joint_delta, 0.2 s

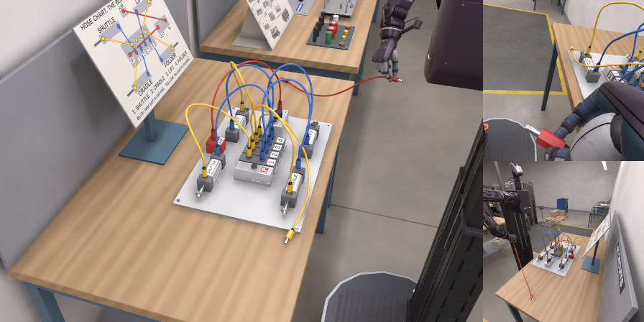R joints -25 107 -42 113 -16 34 77, 179 -322 1083, -40 16 -90, 50 86 -7, 3, tips 13 29 104, 13 51 105, 6 38 52, -9 37 46, -19 36 42. Torso joints 925. Base. Camera 230 1082 1839, 23 -73 -64, -95 -30 -1

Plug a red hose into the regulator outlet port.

R500500500500500500500497t502513495i502488496m500500500r500499500l500500500 B500500500
